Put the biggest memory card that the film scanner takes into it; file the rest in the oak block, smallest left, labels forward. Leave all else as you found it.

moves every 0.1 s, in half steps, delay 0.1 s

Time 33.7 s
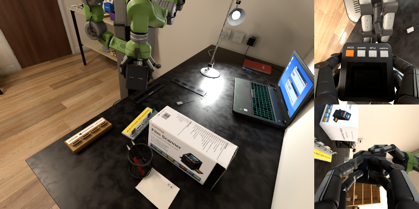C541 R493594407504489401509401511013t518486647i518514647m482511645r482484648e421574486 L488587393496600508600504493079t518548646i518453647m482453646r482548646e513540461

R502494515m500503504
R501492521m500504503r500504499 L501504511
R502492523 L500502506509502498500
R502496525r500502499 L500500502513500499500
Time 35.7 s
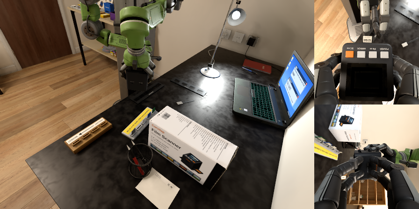C541 R494591415505500400506400501013t518486647i518515647m482514646r482486647e416573485 L488588395500591542600504492079t518548646i518453646m482453646r482548646e510524442

R499500498m500500501
R498498493502500500500
R498498491m500501501
R501500490504500499500 L499498504
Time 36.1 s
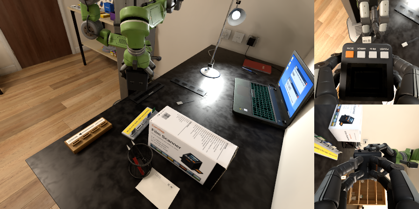C541 R493591414505500400506400500013t518486647i518515647m482513646r482486647e416573486 L488588394500591542600504492079t518548646i518453646m482453646r482548646e510524442

R501500490m500502502
R499498489
R500500492502498500500m500503503
Rm500504503
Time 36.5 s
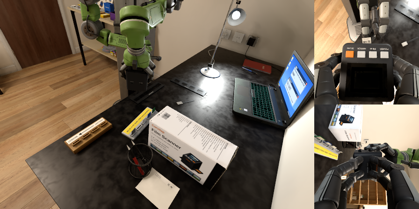C541 R493590412505501400506400499013t518486647i518515647m482512645r482486647e416573486 L488588394500591541600504492079t518548646i518453646m482453646r482548646e509524442

R500500494
Rm500505504
Rm500506504
R502502490
R503502486m500507504
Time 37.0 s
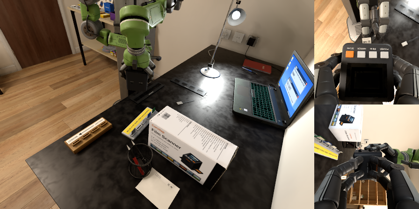C541 R493590412505502400506400499013t518486647i518515647m482512646r482486647e416573486 L488588394500591541600504492079t518548646i518453646m482453646r482548646e509524442

R504500485
R502500486m500506503
R502500484
R500500484
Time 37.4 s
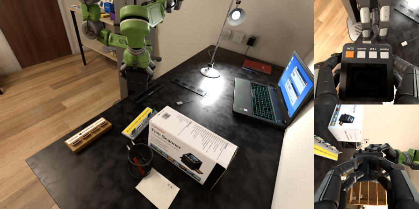C541 R494591410504502400506400499013t518486647i518515647m482513646r482486647e417573486 L488588393500591541600504492079t518548646i518453646m482453646r482548646e509524442

Rm500507504
R502502486m500508505
hold
Rm500509505
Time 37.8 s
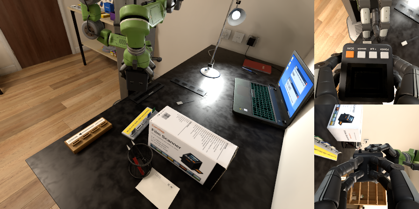C541 R494590410504501400506400499013t518486647i518515647m482513645r482486647e417573486 L488587393500591541600503492079t517548646i518453646m482453646r482548646e509524442

hold
R500502484m500510506
R499502481
R501502482m500510506
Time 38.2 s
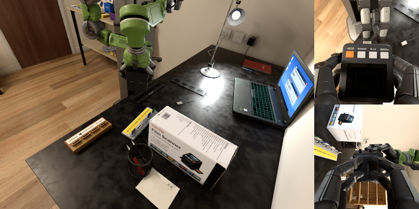C541 R494590410504501400506400499013t518486647i518515647m482513645r482486647e417573486 L488587393500591541600504492079t517548646i518453646m482453646r482548646e509524442

Rm500511506
R500502484
Rm500512507
R501502488 L499506518
R502500507504496499500m500513507 L511506515502496499500
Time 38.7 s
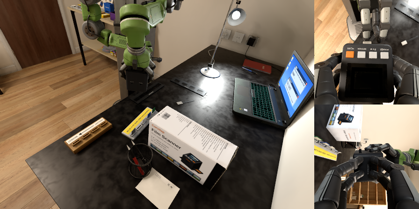C541 R494590410504501400506400499013t518486647i518515647m482513646r482486647e418573486 L488587393500591540600504492079t517548646i518453646m482453646r482548646e510524442

R504496524505498495500 L524506512501488496500
R505498522510500484500m500509503 L542504505498480493500
R506504516515502475500m500494497 L554498491492474492500
R506510501518504470500m500491495 L559498488492470492500
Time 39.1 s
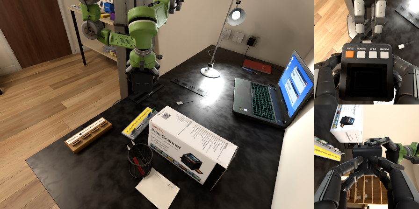C541 R494591413504506400498400494013t518486647i518515647m482524651r482486647e417573486 L495588393499592539600500503079t518548646i518453646m482453646r482548646e512525444

R505512489518506470500m500492496 L561500489494468492500
R504512483518506470500 L563500487492468492500
R504512483516508469500 L561500489492468492500
R503510482516510469500 L561498489494468492500
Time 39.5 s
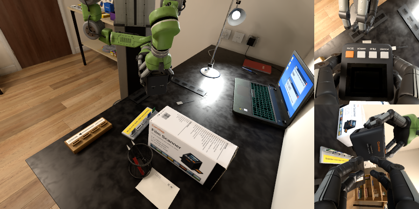C541 R495594410502519402475405481013t518486647i518515647m482515647r482486647e419573486 L508589390495594533596495528079t518548646i518453646m482453646r482548646e519527446

R503510482518510470500 L559498488494468492500
R503512482518510470500e504500499 L559500488493468494500e528516505
R503512482516512471500 L560500491493468494500e528514505
R503512482516514471500 L560500491493468494500
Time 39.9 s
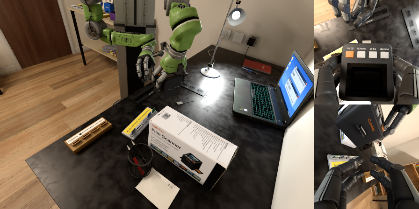C541 R496597406500531405452417472013t518486647i518515647m482515647r482486647e421573486 L521590387492596527586493551079t518548646i518453646m482453646r482548646e525529447

R504512483516514471500 L559500488493468494500
R503512482516514471500 L559498488493468496500
R503512482516516471500 L559498488493468496500
R503512482515518473500 L558500490495468497500
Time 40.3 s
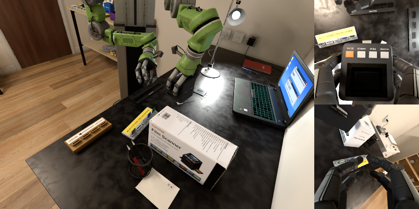C541 R497601401498543410432433470013t518486647i518515647m482515647r482486647e425574485 L535590384489597520570493571079t518548646i518453646m482453646r482548646e531530448

R503512482515518473500 L558500490495468497500
R503512482515518473500 L559500488494468499500
R503512482515520473500 L556502490496466499500
R501512482515520475500 L554506491496466499500
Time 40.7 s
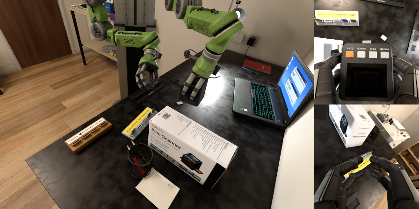C541 R498604397496554416416453474013t518486647i518515647m482515647r482486647e430574483 L548591381486598514550495586079t518548646i518453646m482453646r482548646e537530448

R501510480515520475500 L552508491496466501500
R501512480515522475500 L548512492496468501500
R503512480515524475500 L546516491496468499500
R501512482514524477500 L541522492496466499500
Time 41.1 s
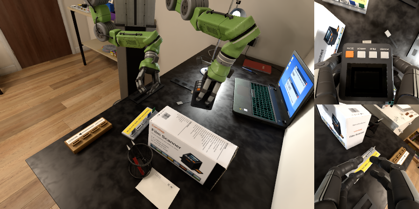C541 R499608392494565424404475487013t518486647i518515647m482515647r482486647e437573479 L560595378483598507524497597079t518548646i518453646m482453646r482548646e545531446

R501510482514524479500 L539526493496466501500
R501512482514524479500 L534530494496468501500
R503512482514526479500 L532536496496468501500
R501512482514526479500e517494484 L525544498495466503500i501558480m501557480r501442480e515526504
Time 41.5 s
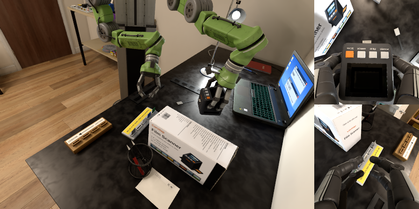C541 R499610388492573432401489501013t518486647i518515647m482515647r482486647e441572476 L568602376481598501502500600079t518548646i518453646m482453646r482548646e548532446

R501512480514528479500 L521548497495466503500
R501512480515528481500 L519550497497466503500
R501510480515528483500 L519552499497468503500
R501512482513528483500 L516548500497472503500i501558480m501557480r501442480
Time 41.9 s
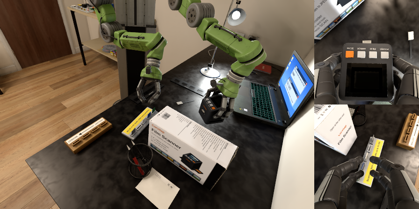C541 R500614384490581442402503522013t518486647i518515647m482515647r482486647e446570470 L573613375479597494476501597079t518548646i518453646m482453646r482548646e552537447

R501512482513530483500 L512542501499476504500i501558480m501557480r501442480
R501512482512530485500 L508532500499482504500i501558480m501557480r501442480
R503514482512526486500 L504526501498488501500i501558480m501557480r501442480
R499522487508520492500 L500522502i501558480m501557480r501442480
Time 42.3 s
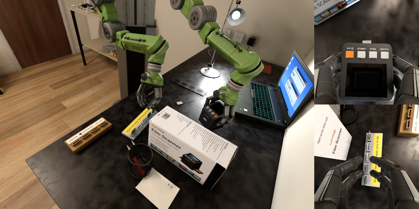C541 R501617380488587453411511543013t518486647i518515647m482515647r482486647e451568463 L576623374477597489461501592079t518548646i518453646m482453646r482548646e555539446

R499524496503512495500 L500518502i501558480m501557480r501442480
R498516500 L498508501500500500500i501558480m501557480r501442480
Li501558480m501557480r501442480
Li502558480m502557480r502442480
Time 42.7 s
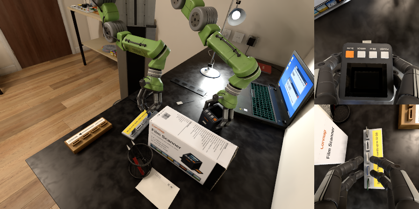C541 R501622378488589456415513551013t518486647i518515647m482515647r482486647e453566460 L576627374477597489459501591079t518548646i518453646m482453646r482548646e556540445

Li502558480m502557480r502442480
Li502558480m502557480r502442480
Li502558480m502557480r502442480
Li502558480m502557480r502442480
R496496501 L495494503i502558480m502557480r502442480
Li502558480m502557480r502442480
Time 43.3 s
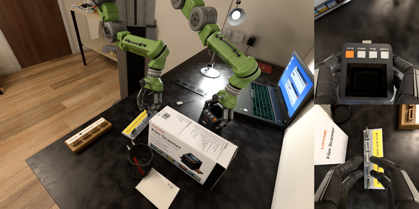C541 R501621378488589456415513550013t518486647i518515647m482515647r482486647e453566460 L576627374477597489459501591079t518548646i518453646m482453646r482548646e556540445

Li502558480m502557480r502442480
Li502558480m502557480r502442480
Li502558480m502557480r502442480
L500498502i502558480m502557480r502442480
L498500501i502558480m502557480r502442480
L498500501i502558480m502557480r502442480
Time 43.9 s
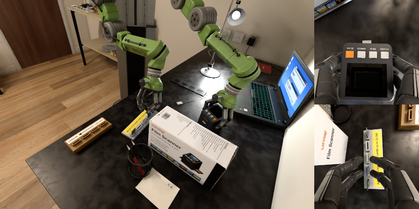C541 R501621378488589456415513550013t518486647i518515647m482515647r482486647e453566460 L576627374477597489459501591079t518548646i518453646m482453646r482548646e555540445

L497500503i502558479m502557480r502442480
Li502558480m502557480r502442480
Li502558480m502557480r502442480
Li502558480m502557480r502442480
L498496501i502558480m502557480r502442480
Li502558480m502557480r502442480
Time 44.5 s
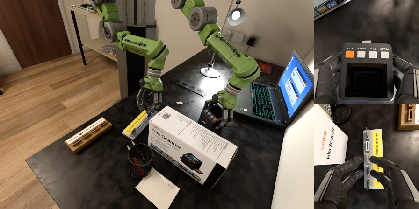C541 R501621378488589456415513550013t518486647i518515647m482515647r482486647e453566460 L576627374477597489459501591079t518548646i518453646m482453646r482548646e556540445

Li502558480m502557480r502442480
Li502558480m502557480r502442480
Li502558480m502557480r502442480
Li502558480m502557480r502442480
L497496503i502558480m502557480r503442480
Li503558479m503557480r503442480
R498502500 Lt500471496i502543490m502543490r502457491
R499516498502500499500 Lt500491500i501513500m501513500r501487500
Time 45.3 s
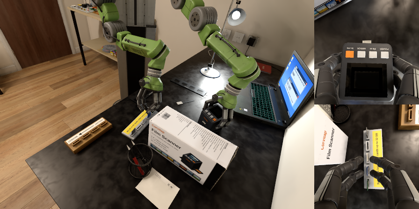C541 R501621378488589456415513550013t518486647i518515647m482515647r482486647e453566460 L576627374477597489459501591079t518548646i518453646m482453646r482548646e555540445

R500528498 L500498502t500501500i500499500m500499500r500501500
R500530500 Lt500501500i500499500m500499500r500501500
R498526501 Lt500501500i500499500m500499500r500501500
R498514501 Lt500502500i500499500m500498500r500501500
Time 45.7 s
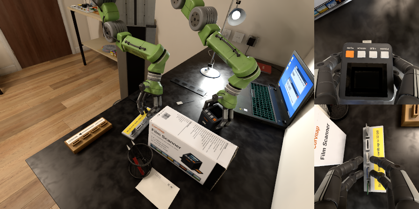C541 R501627377488590457415513551013t518486647i518515647m482515647r482486647e454566459 L576627374477597488459501591084t518550646i518450647m482451646r482551646e556540445

Lt500506500i500495500m500495500r500505500
Lt500509500i500490500m500491500r500510500
Lt500506500i500492500m500493500r500507500
Li500496500r500503500
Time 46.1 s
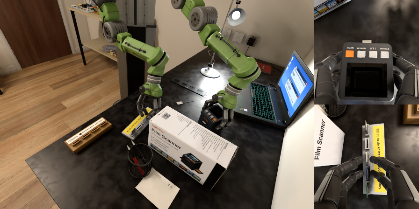C541 R501628377488590457415513551013t518486647i518515647m482515647r482486647e454566459 L576627374477597489459501591098t518558646i518444647m482444647r482558647e556540445

hold
Rt500504500i500497500m500496500r500503500 Lt500499500r500499500
Rt500506500i500495500m500494500r500505500
Rt500506500i500495500
Rt500506500i500495500m500494500r500505500
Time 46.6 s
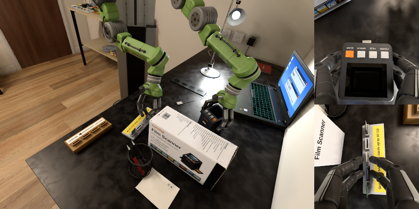C541 R501628377488590457415513550005t518490647i518511647m482511647r482489647e454566459 L576627374477597489459501591100t518558646i518442647m482442647r482558647e556540445

Rt500505500i500495500m500494500r500505500
Ri500495500r500505500
R498494501t500505498i500494497m500493497r500506497 L497494503
R498476501t500516491i500478487m500477486r500522487 L497480503
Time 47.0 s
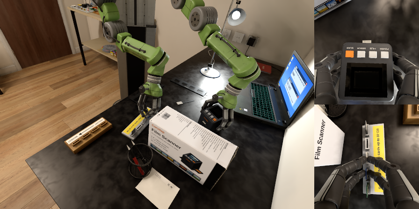C541 R501628377488590457415513550000t518494647i518508647m482507648r482492647e454566459 L576627374477597489459501591100t518558646i518442647m482442647r482558647e556540445

R492454498500502500500t500509495i500488494m500486493r500512494 L497462503
R473438491501504502500t500502498i500497498m500496497r500504498 L497440503
R448434485503504505500m500496498 L500428508499498496500
R425448477503506505500t500502499i500497499 L509428521497498489500
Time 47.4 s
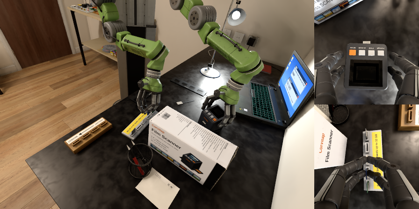C541 R497618376487590458415512552000t518495646i518507646m482507646r482493646e452566459 L576617374478597488459502591100t518558646i518442647m482442647r482558647e553538449

R410468471503506505500t500502499i500497499 L520436536494496484500
R405482467504506507500 L527456548491494479500
R404490465504508507500 L531474555490494475500
R403498467502508507500 L535484558489494472500
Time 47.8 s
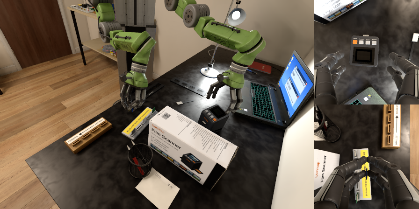C541 R478612369481590461417507556000t518494646i518508646m482507647r482492646e446566456 L582606382491598482457513589100t518558646i518442647m482442647r482558647e547542463

R403500467502506507500 L535486556489494472500
R409500468502506507500 L532488552490496475500
R419504471502506507500 L527490546491496477500
R445514482501504504500 L520492536494496482500
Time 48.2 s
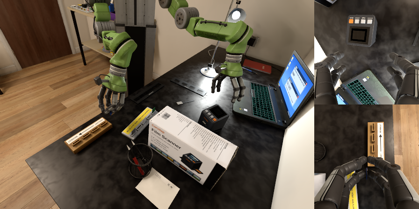C541 R457612362476590465420502560000t518494646i518508646m482507647r482492646e441566453 L590603393511596473458529586100t518558646i518442647m482442647r482558647e540548477

R471520493 L512494524497496489500
R490514499500502502500 L507496512500498494500
R498504501
hold
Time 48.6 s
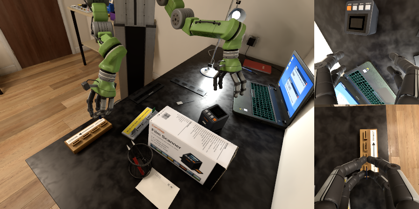C541 R452615360474590466421500561000t518494646i518508646m482507647r482492646e440566453 L592602398519594471458534584100t518558646i518442647m482442647r482558647e539549480

hold
R500512500499500498500
R500526498
R500528498
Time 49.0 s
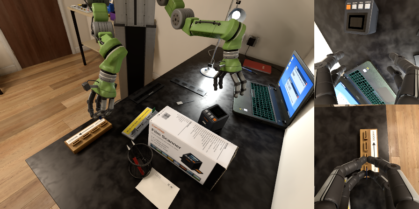C541 R452616360474590465421501561000t518494646i518508646m482507647r482492646e440566453 L593602398519594472458534584100t518558646i518442647m482442647r482558647e539549480

R500526500
R500522502
R498516501
R498514501
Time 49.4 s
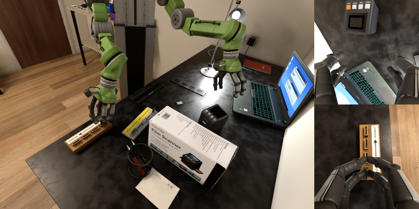C541 R452623359474590465421501561000t518494646i518508646m482507647r482492646e440567453 L593602397519594472458534584100t518558646i518442647m482442647r482558647e539549480

R497514503
R499508504
Rt500503499
hold
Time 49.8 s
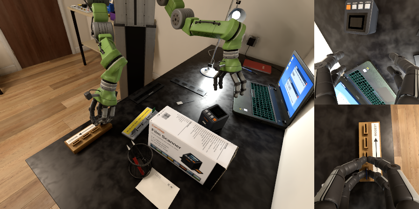C541 R452625359474590465421501561000t518494646i518508646m482507646r482493646e440567453 L593602398519594472458534584100t518558646i518442647m482442647r482558647e539549480

hold
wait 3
R500500502
hold
hold
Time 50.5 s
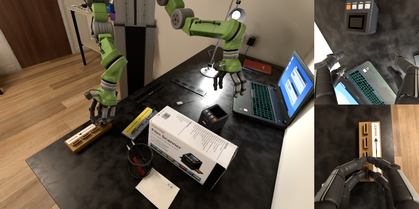C541 R452625359474590465421501561000t518495646i518508646m482507646r482493646e440567453 L593602398519594472458534584100t518558646i518442647m482442647r482558647e539549480

hold
Rt500502499m500496498r500503499
Rt500497499i500501499m500500499r500500499
Rt500492500i500506500m500505500r500495500
Rt500491500i500507500m500507500r500494500
Ri500506501m500507501r500494501
Rt500498501m500504501
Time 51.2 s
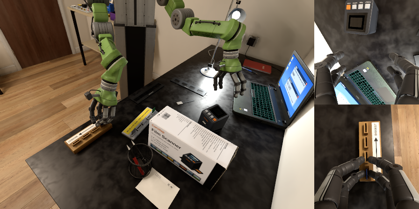C541 R452625359474590465421501561008t518488646i518512646m482511646r482489646e440567453 L593602397519594472458534584100t518558646i518442647m482442647r482558647e539549480

R500488500
R504470499499498498500
R521456497499496498500
R552454491497494495500
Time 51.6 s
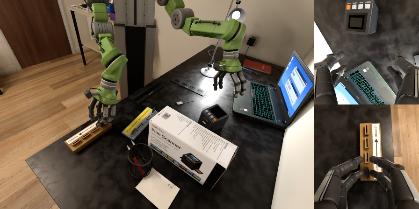C541 R453622359475590465421502561013t518486647i518514647m482515647r482486647e440567453 L593602397519594472458534584100t518558646i518442647m482442647r482558647e539549480

R581462483496492493500
R596480481494490492500
R596496479494490492500
R591510482494490492500
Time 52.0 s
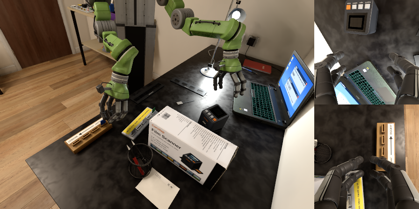C541 R468615356481590460417507556013t518486647i518515647m482515647r482485647e446564449 L593602398519594472458534584100t518558646i518442647m482442647r482558647e539549480

R574520486496492493500
R543530492498494493500
R517528498
hold
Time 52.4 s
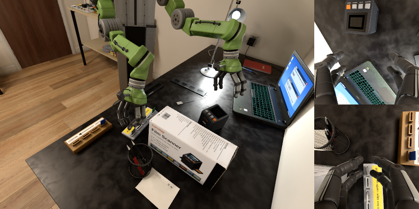C541 R485620352487589457415512551013t518486647i518515647m482515647r482485647e452560445 L593602397519594472458534584100t518558646i518442647m482442647r482558647e539549480

R497502503
R497500503
hold
R498506501
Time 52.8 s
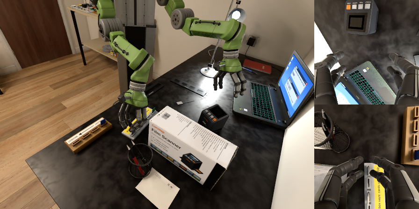C541 R485621352488589457415513551013t518486647i518515647m482515647r482485647e452560445 L593602398519594472458534584100t518558646i518442647m482442647r482558647e539549480

R498520500
R498530500
R498528500
R498522501
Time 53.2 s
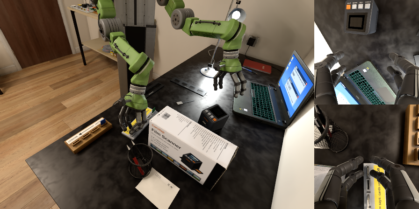C541 R485625352488589457415513551013t518486647i518515647m482515647r482485647e453560444 L593602398519594472458534584100t518558646i518442647m482442647r482558647e539549480

hold
hold
hold
hold
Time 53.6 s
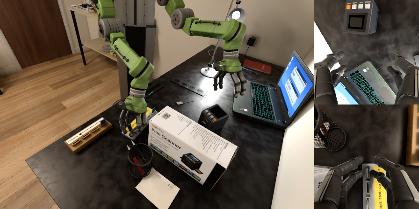C541 R485628352488589457415513550013t518486647i518515647m482515647r482485647e453559444 L593602398519594472458534584100t518558646i518442647m482442647r482558647e539549480

hold
hold
R498498500
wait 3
R498498501t500506499i500495500m500494499r500505500
hold
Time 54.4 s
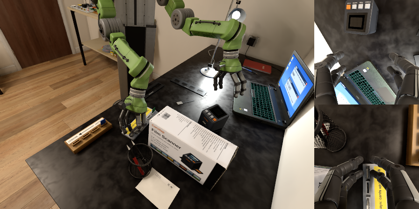C541 R485628352488589457415513550012t518486647i518514647m482515647r482485647e453559444 L593602398519594472458534584100t518558646i518442647m482442647r482558647e539549480

Rt500506500i500495500m500494500r500505500
Rt500504500i500495500m500495500r500506500
Rt500504500i500495500m500495500r500505500
Rt500501500i500497500m500498500r500503500
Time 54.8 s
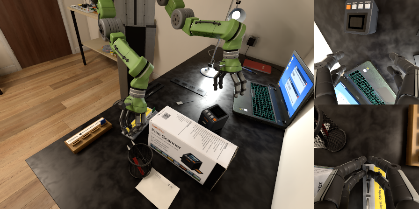C541 R485628352488589457415513550000t518494647i518508647m482508647r482492647e453559444 L593602398519594472458534584100t518558646i518442647m482442647r482558647e539549480

R498488501t500503498i500495497m500494497r500505497
R498470501t500506497i500491495m500490495r500510495
R487450501500502502500t500504498i500494497m500493496r500507496
R464436503501504504500t500502499i500497499m500496498r500504498
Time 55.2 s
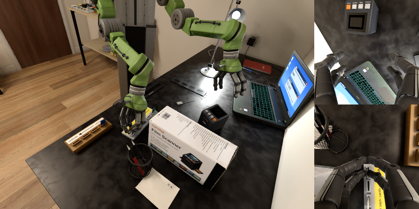C541 R484623352487589457415513551000t518494646i518506646m482507646r482493646e452560445 L593602397519594472458534584100t518558646i518442647m482442647r482558647e539549480

R440436501503506505500
R419452502507508506500
R405470500506508508500i500497498
R399488499506508508500
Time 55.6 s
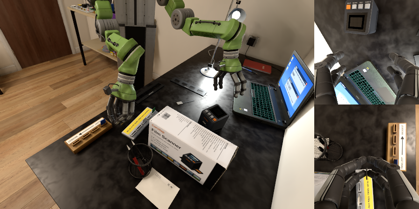C541 R471612352483590460417509555000t518494646i518507646m482507646r482492646e448561446 L593602398519594472458534584100t518558646i518442647m482442647r482558647e539549480

R399498499506510508500
R405502500504508509500
R421512502504506507500
R452520502503504505500
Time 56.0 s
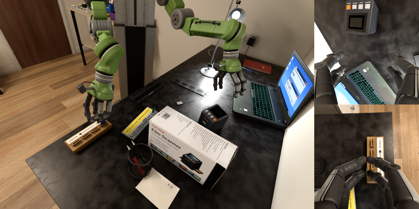C541 R450612351476590464420502560000t518494646i518507646m482507646r482492646e441563447 L593602397519594472458534584100t518558646i518442647m482442647r482558647e539549480

R477520502
R492510500
hold
hold
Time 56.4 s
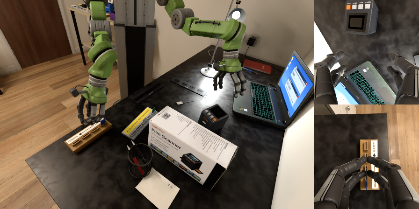C541 R445616351474590466420500561000t518494646i518507646m482507646r482492646e439563447 L593602397519594472458534584100t518558646i518442647m482442647r482558647e539549480

hold
hold
R500516502498502500500
R500532500497502497500
R500534500
